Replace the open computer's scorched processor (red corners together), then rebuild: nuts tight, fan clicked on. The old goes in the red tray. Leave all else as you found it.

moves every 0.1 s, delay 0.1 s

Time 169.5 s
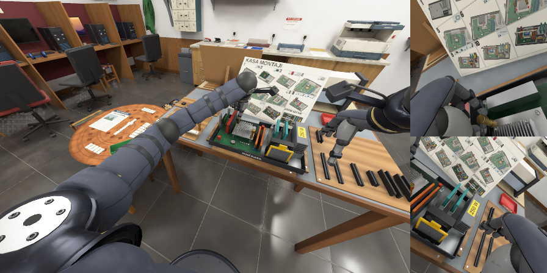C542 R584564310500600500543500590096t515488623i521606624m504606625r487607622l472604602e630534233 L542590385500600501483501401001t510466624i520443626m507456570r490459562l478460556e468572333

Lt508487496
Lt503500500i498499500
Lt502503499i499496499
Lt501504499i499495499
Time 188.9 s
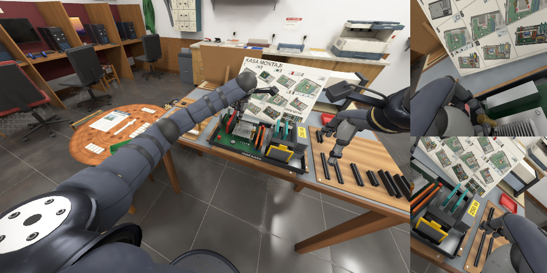C542 R584564310500600500543500590096t515488623i521606624m504606625r487607622l472604602e630534233 L542590385500600501483501401004t516467624i517442626m506455569r490459562l479460556e468572333

Lt499504500i499495500
Lt496503500i504497500
Lt490499500i509500500
Lt487495500i512505500
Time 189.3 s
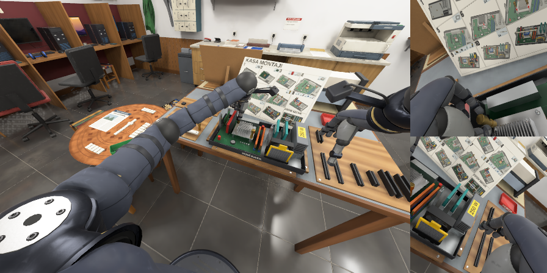C542 R584564310500600500543500590096t515488623i521606624m504606625r487607622l472604602e630534233 L542590385500600501483501401010t515471624i516437626m506455569r490459562l479460556e468572333

Lt489493500i510506500
Lt497492499i503508499
Lt505490499i497510498
Lt510488498i493513496
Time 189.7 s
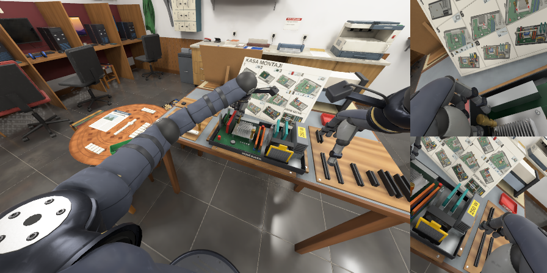C542 R584564310500600500543500590096t515488623i521606624m504606625r487607622l472604602e630534233 L542590385500600501483501401001t502465625i529443626m506455569r490459562l479460556e468572333

Lt511493499i495509497
hold
Lt510493499i496508497
Lt510492498
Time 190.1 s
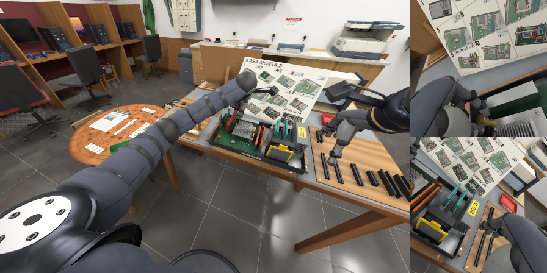C542 R584564310500600500543500590096t515488623i521606624m504606625r487607622l472604602e630534233 L542590385500600501483501401000t506463625i525446626m506455569r490459562l479460556e468572333

Lt510491497i495509496
Lt510490496
Lt510489496i496510495
hold
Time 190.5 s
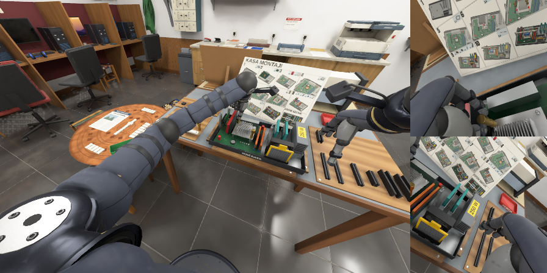C542 R584564310500600500543500590096t515488623i521606624m504606625r487607622l472604602e630534233 L542590385500600501483501401002t511466625i521443626m506455569r490459562l479460556e468572333

Lt507487496i498511496
Lt501500500i498499500
Lt499503499i499496500
Lt499505499i500495499
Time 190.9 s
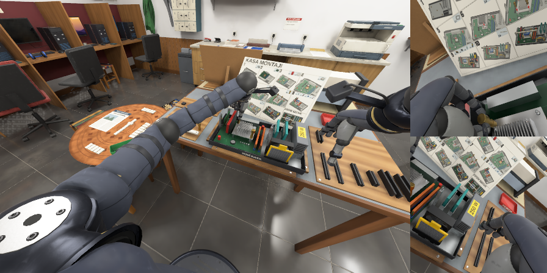C542 R584564310500600500543500590096t515488623i521606624m504606625r487607622l472604602e630534233 L542590385500600501483501401004t515467625i517441626m506455569r490459562l479460556e468572333

Lt497503499i502497499
Lt493500500i506500500
Lt489496500i509503500
Lt490494500i510506500
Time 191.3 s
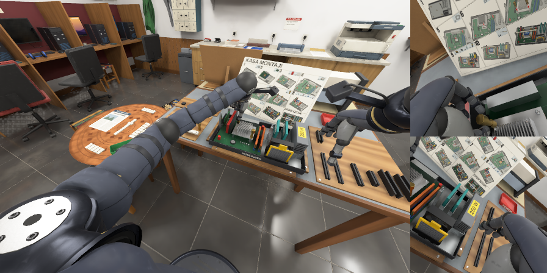C542 R584564310500600500543500590096t515488623i521606624m504606625r487607622l472604602e630534233 L542590384500600501483501401010t512471624i519437625m506455569r490459562l479460556e468572333

Lt495493500i506506500
Lt502491500i499509499
Lt508489499i494512497
Lt510489498i493513496
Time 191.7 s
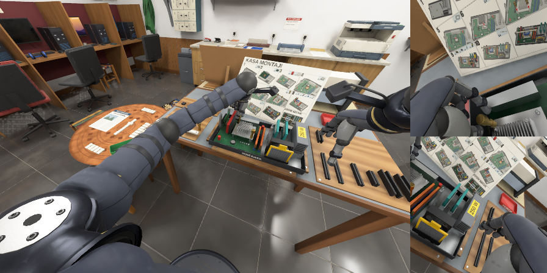C542 R584564310500600500543500590096t515488623i521606624m504606625r487607622l472604602e630534233 L542590385500600501483501401000t503464624i528444625m506455569r490459562l479460556e468572333

Lt511494499i496508497
hold
Li497507497
hold
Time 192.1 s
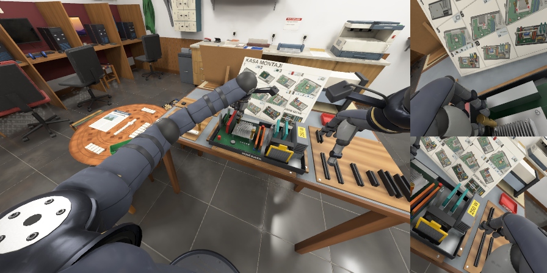C542 R584564310500600500543500590096t515488623i521606624m504606625r487607622l472604602e630534233 L542590385500600501483501401000t507464625i525446626m506455569r490459562l479460556e468572333

hold
hold
hold
hold
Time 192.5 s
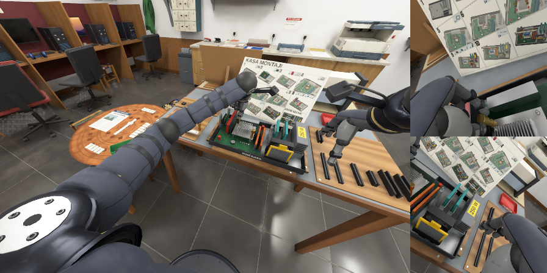C542 R584564310500600500543500590096t515488623i521606624m504606625r487607622l472604602e630534233 L542590385500600501483501401000t509465625i524444626m506455569r490459562l479460556e468572333

hold
Lt503491498
Lt497497499i501502499
Lt494502499i504498500
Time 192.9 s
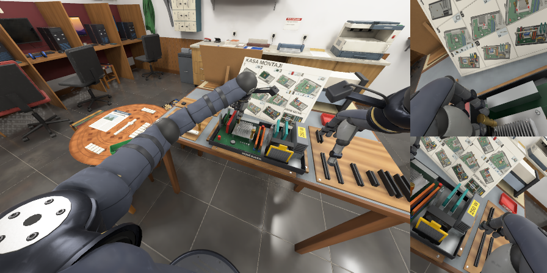C542 R584564310500600500543500590096t515488623i521606624m504606625r487607622l472604602e630534233 L542590385500600501483501401000t509465625i524444626m506455569r490459562l479460556e468572333

Lt496503500i502496500
Lt501505500i498494500
Lt507506500i493494500
Lt511505500i491496500
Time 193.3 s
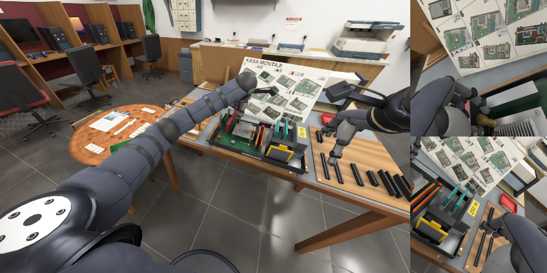C542 R584564310500600500543500590096t515488623i521606624m504606625r487607622l472604602e630534233 L542590385500600501483501401004t504467625i526441626m506455569r490459562l479460556e468572333

Lt499500500i501500500
Lt501499500i498499500m500501502r500500501l500500501
Lt503500500i496498500m500501504r500500502l500500502
Lm500501504
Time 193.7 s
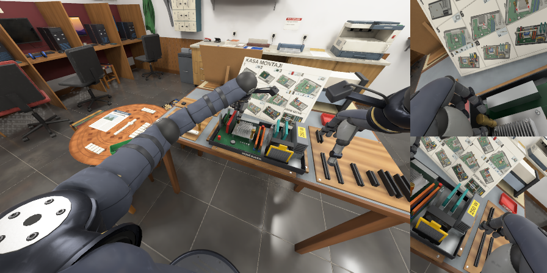C542 R584564310500600500543500590096t515488623i521606624m504606625r487607622l472604602e630534233 L542590385500600501483501401008t509470625i522438626m506455570r490459562l479460556e468572333

Lr499500502l500500502
Lt502493500i499506500r500501502l500501502
Lt501494500m500500501r500501502
Lt500494500i500507500
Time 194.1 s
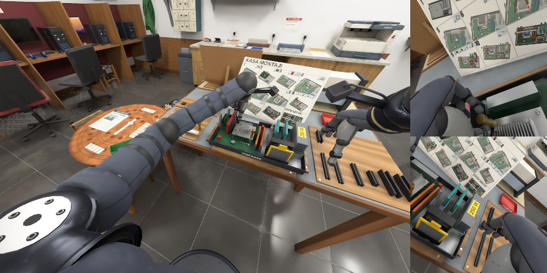C542 R584564310500600500543500590096t515488623i521606624m504606625r487607622l472604602e630534233 L542590385500600501483501401008t515470625i516436626m506456574r490459565l479460559e468572333

Lt500497499i500504499
Lt500493497i501508497m500500499r500500499l500500499
Lt501488496i502512496m500500497r500500497l501500497
Lt501486496i502512496
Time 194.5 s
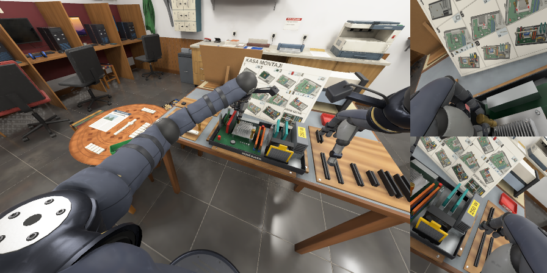C542 R584564310500600500543500590096t515488623i521606624m504606625r487607622l472604602e630534233 L542590385500600501483501401004t515467625i515440626m506456574r490460566l478461559e468572333

Lm500500497r500500497
Lt501487496i502512496m500500497r500500497l501500498
L500498500t501488496m500500497l500500498
L500497500m500500497r500500497l500500498
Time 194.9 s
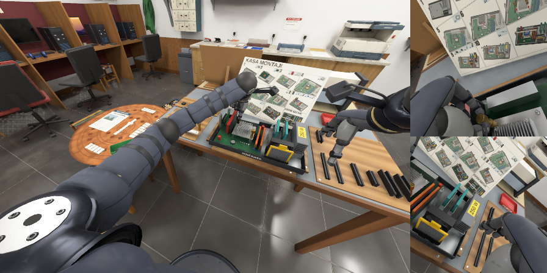C542 R584564310500600500543500590096t515488623i521606624m504606625r487607622l472604602e630534233 L542590385500600501483501401003t515466625i516441626m506456571r490460562l479461556e468572333

L500496500m500500497r500500497l500500498
L500497499
Lm500500497r500499497l500499498
L500499500
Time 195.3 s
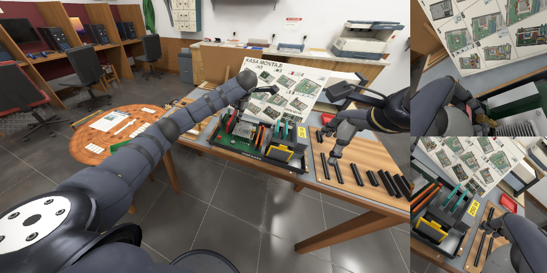C542 R584564310500600500543500590096t515488623i521606624m504606625r487607622l472604602e630534233 L542589384500600501483501401003t515466624i516441626m506456567r491460559l479461554e468571333

hold
Lm500499497r499499499l500499499
hold
hold
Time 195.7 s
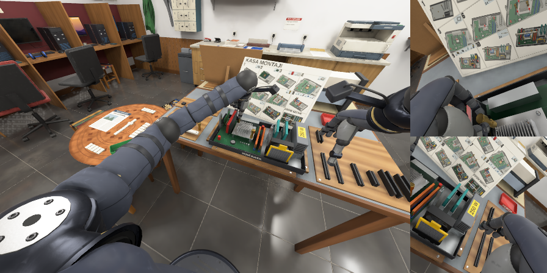C542 R584564310500600500543500590096t515488623i521606624m504606625r487607622l472604602e630534233 L542589385500600501483501401003t515466624i516441626m506456565r490459557l479460552e468571333

L500490500r500498499l500499499
L497479500
L489467502500502500500
L478463504500504500500
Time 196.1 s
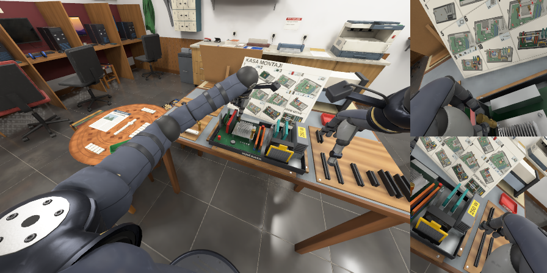C542 R584564310500600500543500590096t515488623i521606624m504606625r487607622l472604602e630534233 L542585385500600501483501401003t515466624i516441626m506455563r490457556l478458551e468569333

L464467507500506499500
L454478509500507499500e459495505
L449491511500508499500
L448503511500509499500
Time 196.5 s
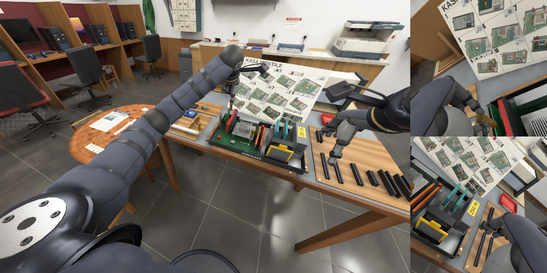C542 R584564310500600500543500590096t515488623i521606624m504606625r487607622l472604602e630534233 L528571387501600501475501403003t515466624i516441626m506455563r490457556l478458551e457564336

L451516510500509499500
L455526509500508500500
L463537508500506500500
L473544506499504500500
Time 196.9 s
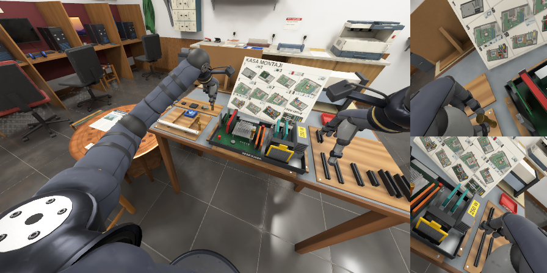C542 R584563310500600500543500590096t515488623i521606624m504606625r487607622l472604602e630534233 L507577392502600501463502407003t515466624i516441626m506455563r490457556l478458551e437570333

L484544503499503500500
L492538501
L496528500
L499518500
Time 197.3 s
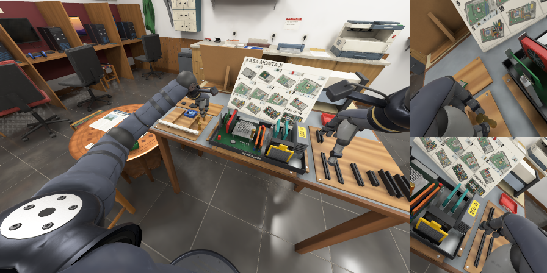C542 R584563310500600500543500590096t515488623i521606624m504606625r487607622l472604602e630534233 L499595393502600500458501409003t515466624i516441626m506455563r490457556l478458551e428579328

L500508500
hold
hold
Lt501494498i501506498
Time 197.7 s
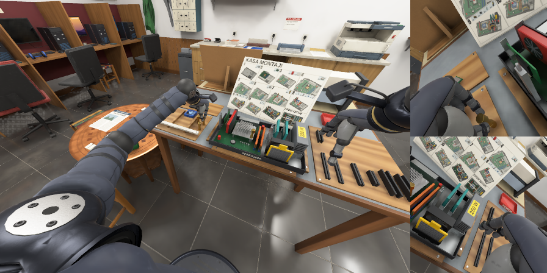C542 R584563310500600500543500590096t515488623i521606624m504606625r487607622l472604602e630534233 L499600393502600500459501409003t515466624i516441626m506455563r490457556l478458551e427581327

Lt501500500i500501500
Lt500501500i500498500
Lt500502500i500497500
Lt500503500i500496500
Lt500507500i499493500m500500502r500501502l500501501
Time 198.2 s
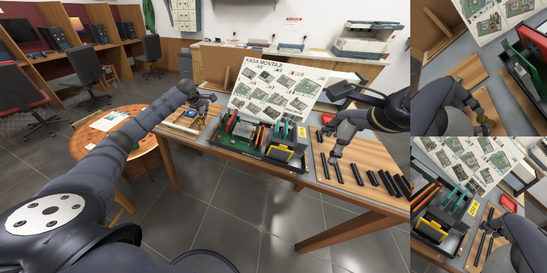C542 R584563310500600500543500590096t515488623i521606624m504606625r487607622l472604602e630534233 L499600393502600500459501409006t515468625i516439626m506455563r490457556l478458551e427581327

Lt500505500m500503504r500503503l500500503
L500500500i499497500m500501505r500502506l500501504
Lm500501508r500501504l501502506
Li500501499r500500503
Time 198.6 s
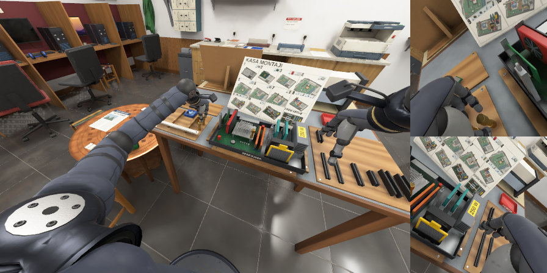C542 R584563310500600500543500590096t515488623i521606624m504606625r487607622l472604602e630534233 L499600393502600500459501409014t515474624i515432626m506457566r490460559l478459553e427581327

Lm500500505r500500502l500501502
Lr500500502l500500502
L500496500m500500502r500500502e497496500
L500491500r500500502
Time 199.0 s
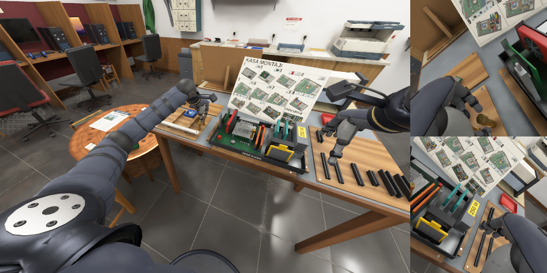C542 R584563310500600500543500590096t515488623i521606624m504606625r487607622l472604602e630534233 L499600393502600500459501409014t515474624i515433625m507457573r490460563l478461558e427581327

L500487500r500500502
L500486500r500500502
L500489500
hold
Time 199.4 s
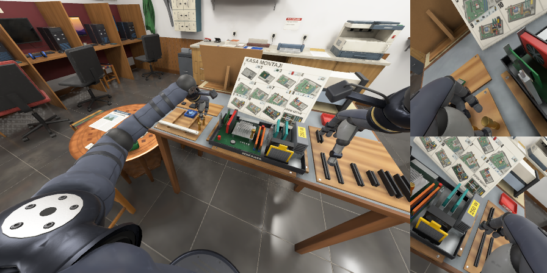C542 R584563310500600500543500590096t515488623i521606624m504606625r487607622l472604602e630534233 L499595393502600500459501409014t515474624i515433625m507457574r490460565l478460559e427578328

L500498500
L500499500
hold
L502493498
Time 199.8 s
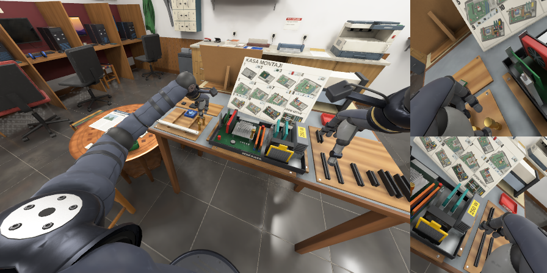C542 R584563310500600500543500590096t515488623i521606624m504606625r487607622l472604602e630534233 L499594393502600500459501409014t515474624i515433625m507457574r490460566l478460559e427578328

L506481496
L515471490
L528469481
L538472475
